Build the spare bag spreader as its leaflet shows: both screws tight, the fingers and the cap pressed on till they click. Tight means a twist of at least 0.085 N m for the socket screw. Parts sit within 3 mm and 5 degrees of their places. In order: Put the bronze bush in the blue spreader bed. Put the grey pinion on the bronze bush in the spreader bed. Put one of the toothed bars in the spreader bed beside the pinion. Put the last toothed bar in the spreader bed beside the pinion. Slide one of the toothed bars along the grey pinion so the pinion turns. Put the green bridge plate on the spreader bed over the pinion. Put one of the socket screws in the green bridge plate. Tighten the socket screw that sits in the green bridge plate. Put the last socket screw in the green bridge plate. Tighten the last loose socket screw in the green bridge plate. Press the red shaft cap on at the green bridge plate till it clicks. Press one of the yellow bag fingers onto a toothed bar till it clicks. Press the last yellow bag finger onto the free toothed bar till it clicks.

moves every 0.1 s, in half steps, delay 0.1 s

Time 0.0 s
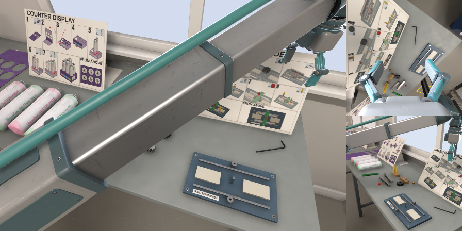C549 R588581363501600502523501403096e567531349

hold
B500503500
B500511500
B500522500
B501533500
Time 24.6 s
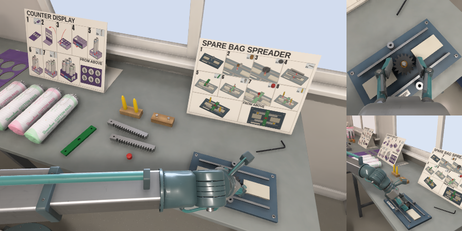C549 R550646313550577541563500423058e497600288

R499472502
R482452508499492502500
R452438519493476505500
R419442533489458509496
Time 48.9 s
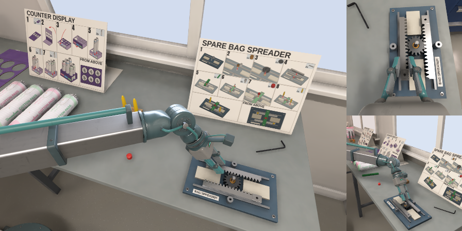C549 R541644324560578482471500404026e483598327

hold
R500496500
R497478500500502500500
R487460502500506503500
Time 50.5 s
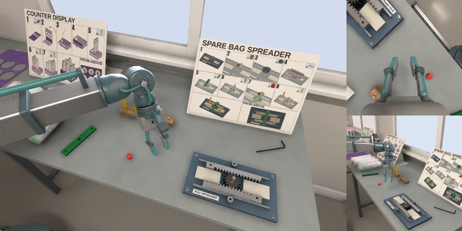C549 R487635336519592467412501452032e454583343

R361502531521558510500
R361502531522558508500
R361502531520558507500
R361502531522558505503
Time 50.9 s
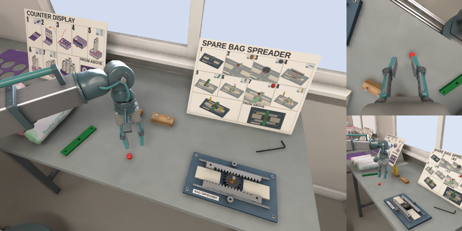C549 R465635341506596474402501481036e440581343

R363500531521558503500
R362500529523558501500
R363502531521558500500
R363504531523558498500
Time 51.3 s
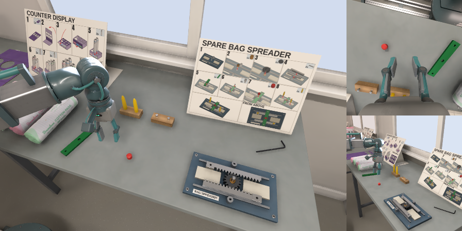C549 R444635345499599484401501513039e423580340

R365510532521558497500
R368518529521556494503
R384536525518550494500
R409552520514540496500
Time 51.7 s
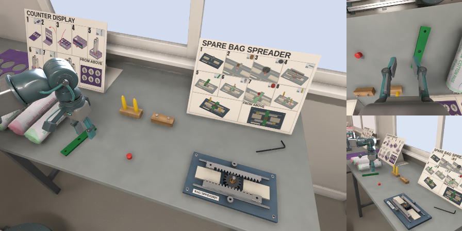C549 R423638350499600496409501542041e404582337

R443554514510526498500
R471544509
R489528504
R497516500
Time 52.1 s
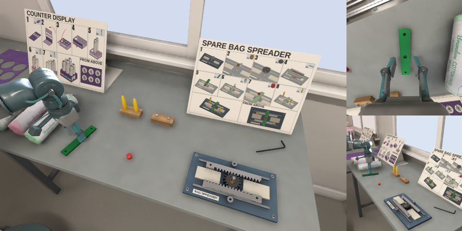C549 R416645352500600500415500552042e397588336

hold
hold
hold
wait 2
R500510500
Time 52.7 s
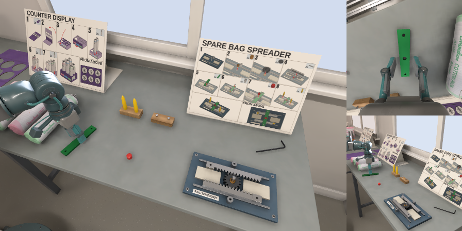C549 R416646352500600500415500552042e397588336

R499520502
R499524502
R500522503
R500516503
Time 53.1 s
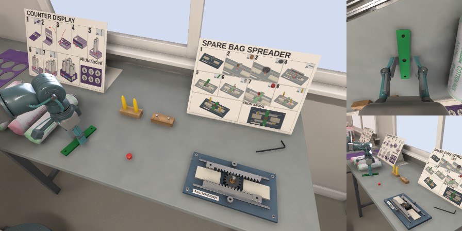C549 R416649352500600500415500552042e397591336

hold
R500506500
hold
R500502500500500500474
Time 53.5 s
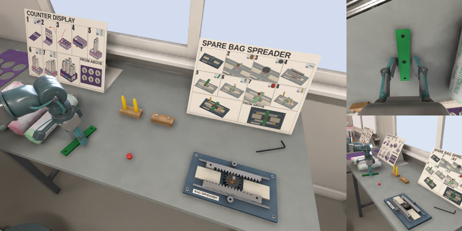C549 R416651353500600500415500552042e397592336

R500500500
hold
hold
hold
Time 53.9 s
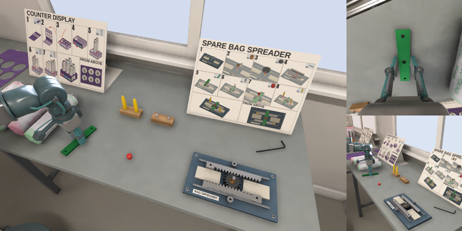C549 R416651353500600500415500552027e397592336

hold
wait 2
R500478500
R504454498
R518420494
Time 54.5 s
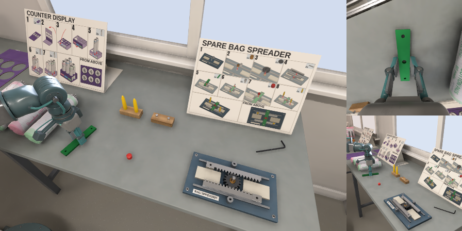C549 R416649353500600500415500552027e397590336

R536398489500498500500
R567398481500496500500
R594412473
R621442466500494500500
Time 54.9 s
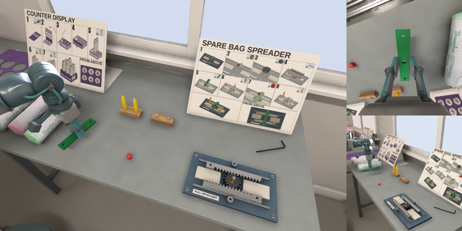C549 R422635351500600500414500551027e404578335

R635466462500494500500
R643484459500492500500
R644492457498492499500
R644498457498492499500
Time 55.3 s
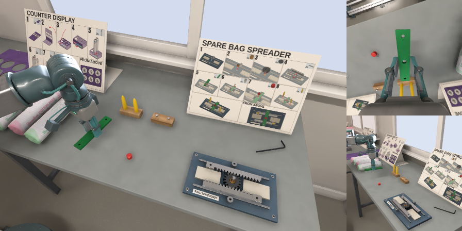C549 R443629345499600501412499548027e424574331

R644500457498492499500
R643500459498492499500
R644498457500492500500
R644498457500492500500
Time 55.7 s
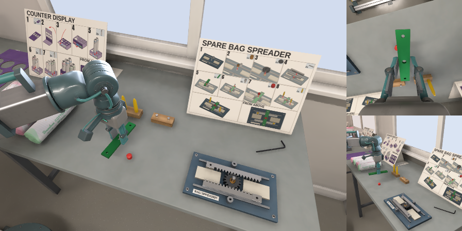C549 R465629338500600500410500544027e446574327

R646498459501492498500
R646500459500492497500
R643500459500492497500
R643500459498492499500
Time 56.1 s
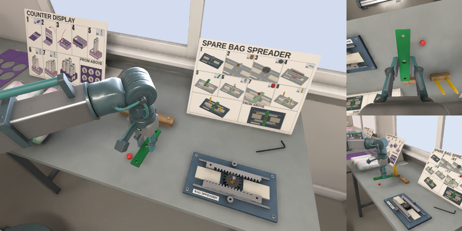C549 R488629331500600500408500540027e467574322

R643500459500492500500
R644500457500494500500
R644500457500492500500
R644500457
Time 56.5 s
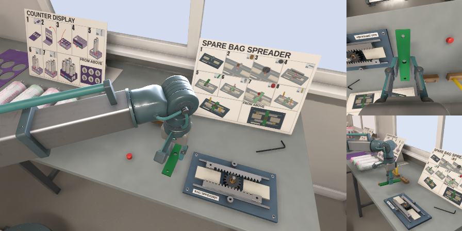C549 R511629325500600500407499536027e490573317

R644500460498492499500
R644504457498492499500
R642510460500492497500
R626526463501494498500
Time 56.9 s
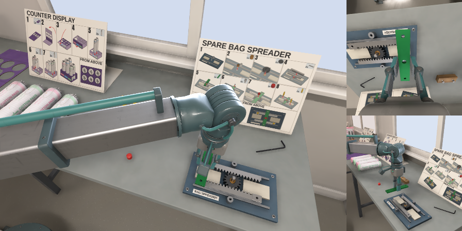C549 R533629318500600500405500532027e512574312

R604538471500494500500
R568540479500496500500
R536536489
R514526496
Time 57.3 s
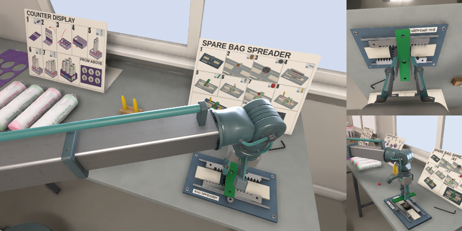C549 R549635314499600500404499529027e525579309

hold
hold
R500502500
hold
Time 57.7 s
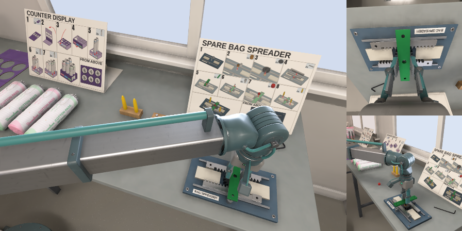C549 R550637313500600500404500529027e526581309

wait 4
R500502500
R500504500
R500506500
R500508500
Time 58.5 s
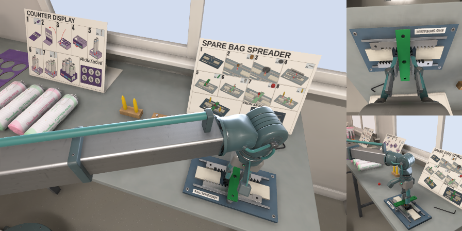C549 R550638313500600500404500529027e526581309

R500512500
R500516500
R500520500
R500520500
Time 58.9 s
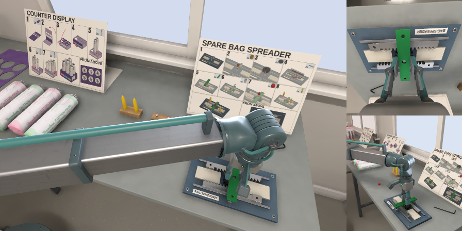C549 R550640313500600500404500529027e526583309

R500518500
R500514500
R500512500
R500508500
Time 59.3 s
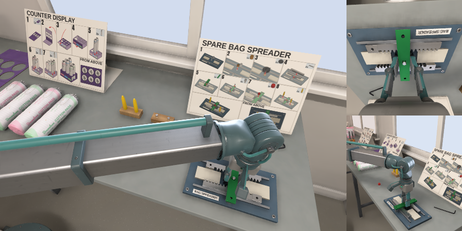C549 R550643313500600500404500529027e526586309

hold
hold
R500502500500500500515
R500502500500500500509
hold
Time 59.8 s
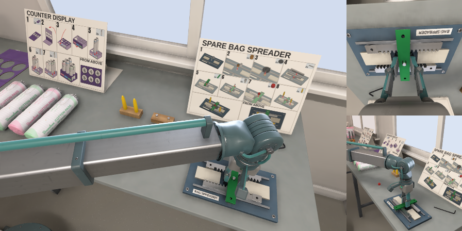C549 R550643313500600500404500529029e526586309

hold
R500496500
R497478503500498500500
R492458509500496500500
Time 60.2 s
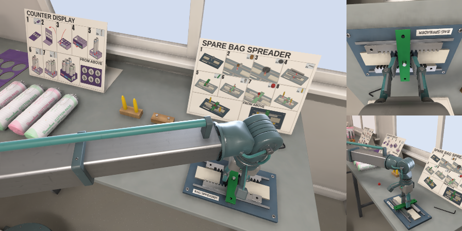C549 R550643313500600500404500529036e525586309

R473442532500484500500
R451438558500472500496
R431452583500460500500
R419468594500454500494
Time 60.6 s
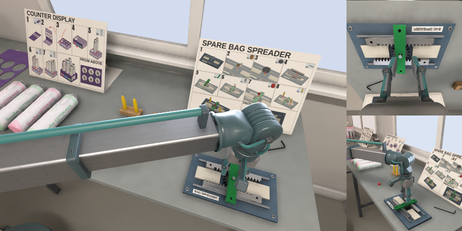C549 R546635319500600500402500520036e520578315

R415486603500450500500
R413494602500450500500
R413498605500450500500
R412498603500450500496
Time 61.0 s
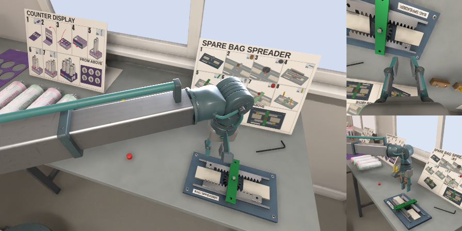C549 R532632335500600500400500493030e507576329

R413500605500450500500
R412500603502450501500
R413500605502450501500
R413500605502450501497
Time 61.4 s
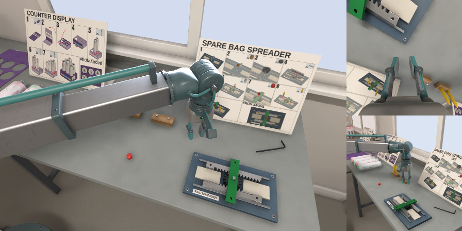C549 R519632351500600500406500466026e494576344

R413504605500450500500
R413512602500450500500
R422526591500456500500
R436540575500464500500
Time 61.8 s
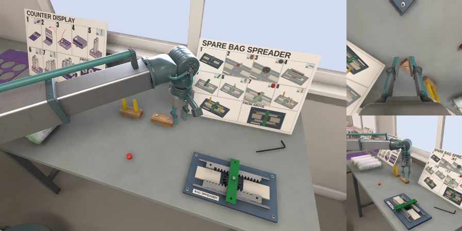C549 R505633368500600500418500442023e481577358

R458542549502476501500
R478538526
R491526511502494501500
hold
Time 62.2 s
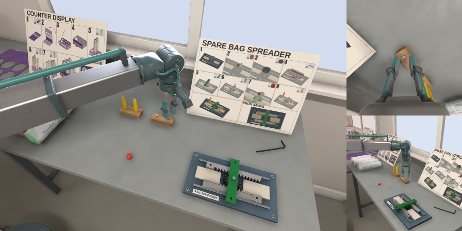C549 R499639375500600500427500432023e477583363

R499508502
hold
hold
hold
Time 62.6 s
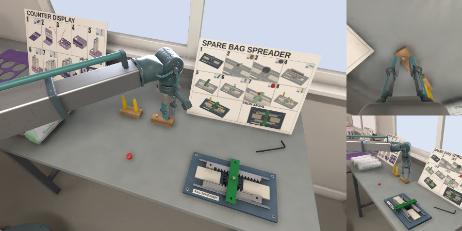C549 R498640376500600500427500431023e477584363

hold
R500508500
R502518501
R502522501
R502520501
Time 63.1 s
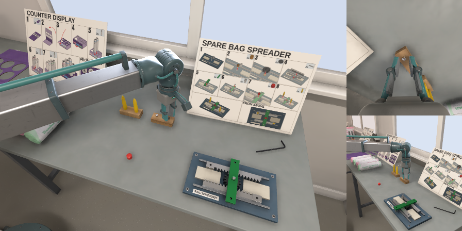C549 R499642376500600500427500431023e477585363

R500514500
hold
R500504500
R500502500498502499477
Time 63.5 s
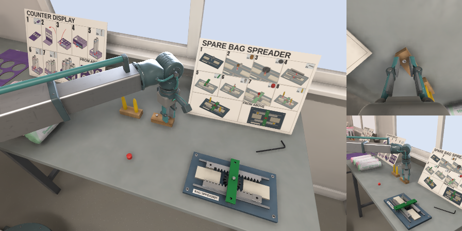C549 R499644376500600500427500431023e477587363

hold
hold
R500500500500500500500
hold
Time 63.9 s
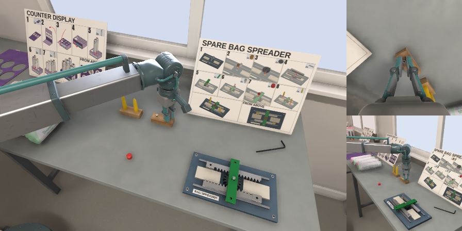C549 R499644376500600500427500432008e477587363

hold
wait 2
R500484500
R501466498500498500500
R513438488500494500500
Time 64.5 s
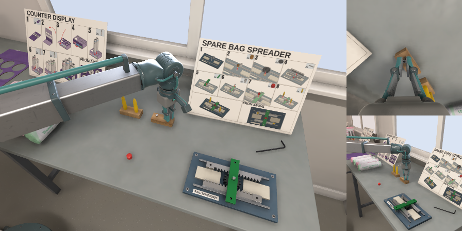C549 R499643376500600500427500432008e477585363

R529422475500486500500
R555424455500476500500
R576438436500466500500
R592460420500460500500
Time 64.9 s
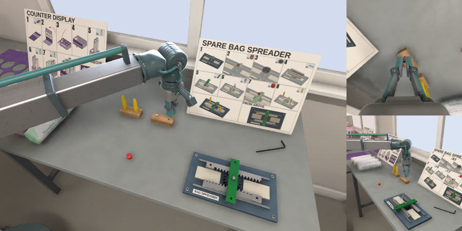C549 R504632372500600500433500426008e483576358

R601478415500456500500
R605490411500454500500
R605496411500452500500
R606500409500452500500
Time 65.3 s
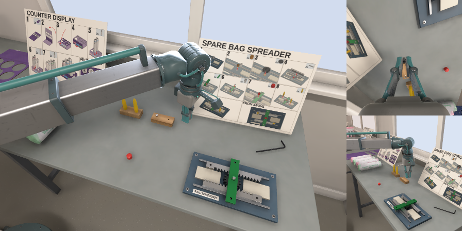C549 R519628358500600500452500412008e498573346

R605500408498452499500
R606502409498452499500
R605502411498452499500
R605508411500452500500
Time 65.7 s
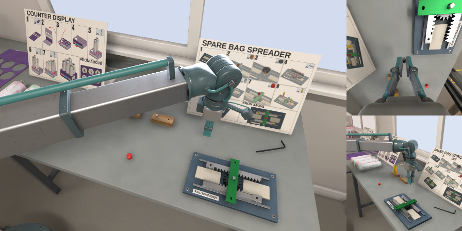C549 R536628344500600500477500403008e514573334

R601516413500454500500
R586528427500462500500
R566538444500470500500
R540538466
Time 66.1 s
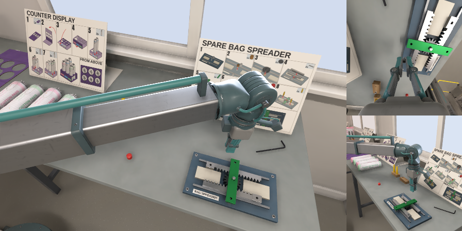C549 R551631331500600500500500400008e528576324

R520534483
R506522492
R501514498
hold
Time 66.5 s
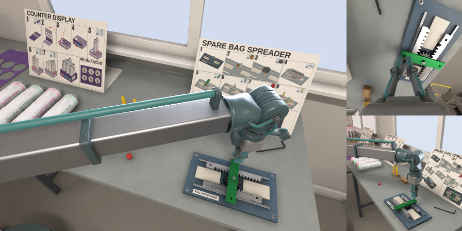C549 R555636328500600500506500400008e530580322

hold
hold
R500500500
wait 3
R500502500
R500504500500498500500
R500508500
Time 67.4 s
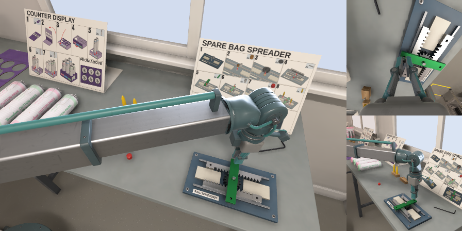C549 R555637328500600500506500400008e530580322

R500510500
R500510500
R500512500
R500510500
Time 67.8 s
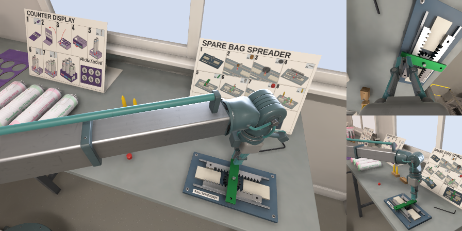C549 R555638328500600500507500400008e530582322

R502510501
hold
R500506500
hold
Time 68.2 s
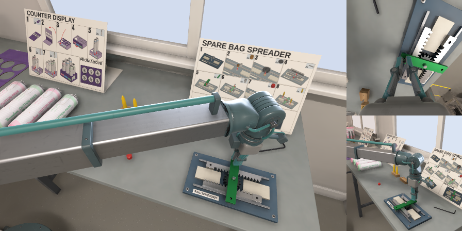C549 R555640328500600500507500400008e530583322

hold
hold
R500502500498546499500
R500502500498590499500
R500502500500626500500
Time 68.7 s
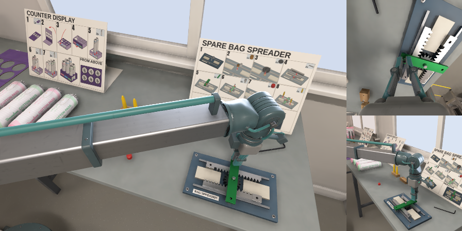C549 R555640328500600500497500400008e530583322

R500502500500640500500
R500502500500646500500
R500502500500648500500
R500502500500648500500
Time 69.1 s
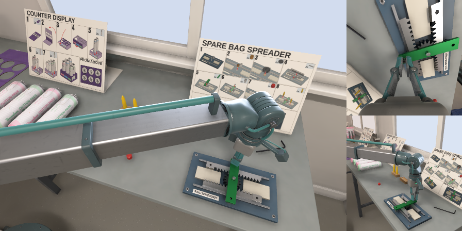C549 R554640328500600500430500429008e530583322

R500502500500648500500
R500502500500648500500
R500502500500650500500
R500502500500650500500
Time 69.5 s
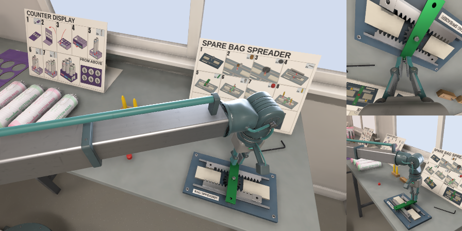C549 R554640328500600500400500502008e530583322

R500502500500648500500
R500502500500648500500
R502502501500648500500
R502502501500648500500
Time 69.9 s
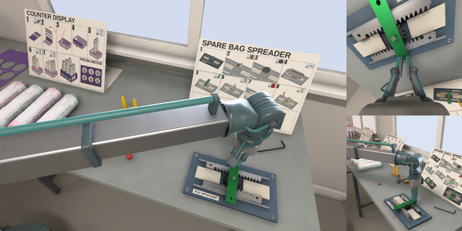C549 R554640328500600500432500573008e530583322

R502502501500648500500
R502502501500648500500
R500502500500648500500
R501502498500650500500
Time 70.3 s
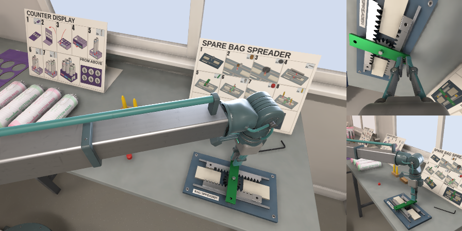C549 R554640328500600500506500600008e530583322

R501502498500650500500
R501502498500650500500
R501502498500648500500
R500502500500648500500
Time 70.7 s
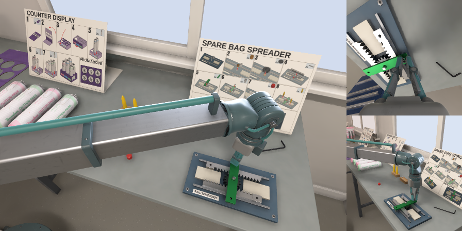C549 R554640328500600500576500565008e530583322

R500502500500648500500
R500502500500648500500
R501502498500642500500
R501502498500604500500
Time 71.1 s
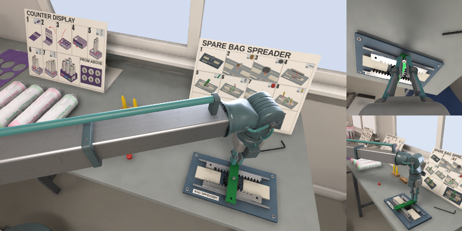C549 R554640328500600500600500490008e530583322

hold
hold
hold
hold
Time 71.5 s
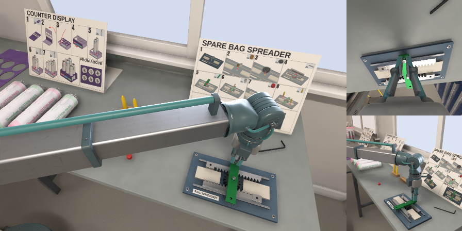C549 R554640328500600501590500457008e530583321

R500502500498502499500
hold
hold
R500502500500500500500
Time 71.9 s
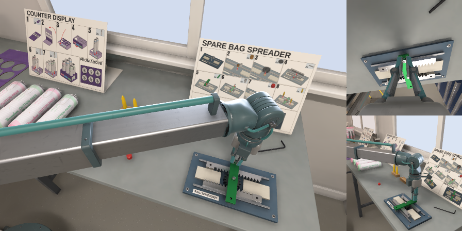C549 R554640328500600500590500456008e530583322

R500502500500500500514
R501502498500500500509
hold
hold
R500502500
